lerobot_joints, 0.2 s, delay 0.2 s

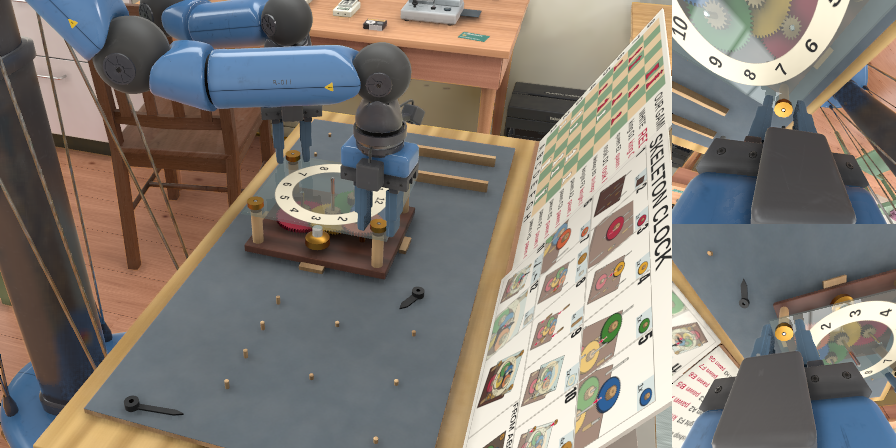R joints -11 32 63 0 -94 107, 607 -121 100, 2 1 -100, -100 10 -1, 32. L joints -26 5 102 1 -106 -38, 417 33 99, 0 0 -100, -90 -43 0, 32. Torso joints 818. Base. Camera 822 -965 685, -26 79 -56, 95 31 0
{"right_j1.pos": -11.3, "right_j2.pos": 31.5, "right_j3.pos": 63.0, "right_j4.pos": -0.3, "right_j5.pos": -94.0, "right_j6.pos": 106.8, "right_grip.pos": 34, "left_j1.pos": -26.3, "left_j2.pos": 4.9, "left_j3.pos": 101.6, "left_j4.pos": 0.7, "left_j5.pos": -106.4, "left_j6.pos": -38.1, "left_grip.pos": 34, "t1.pos": 817.8, "forward.pos": 0.0, "left.pos": 0.0, "turn_left.pos": 0.0}

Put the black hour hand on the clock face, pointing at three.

{"right_j1.pos": -11.3, "right_j2.pos": 31.5, "right_j3.pos": 63.0, "right_j4.pos": -0.3, "right_j5.pos": -94.0, "right_j6.pos": 106.8, "right_grip.pos": 34, "left_j1.pos": -26.4, "left_j2.pos": 4.8, "left_j3.pos": 101.7, "left_j4.pos": 0.6, "left_j5.pos": -106.4, "left_j6.pos": -33.6, "left_grip.pos": 34, "t1.pos": 817.8, "forward.pos": -0.1, "left.pos": 0.1, "turn_left.pos": 0.0}
